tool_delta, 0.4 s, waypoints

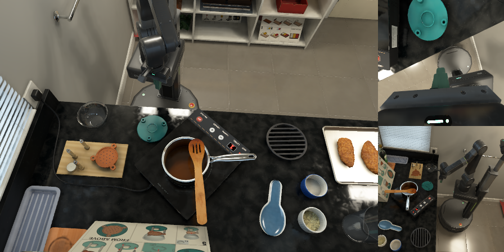R -111 878 651, 0 100 0, -91 0 41, 0. Base. Camera 1010, 2 89 46, 100 -3 0

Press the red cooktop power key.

R500498500500500499501 B546602499
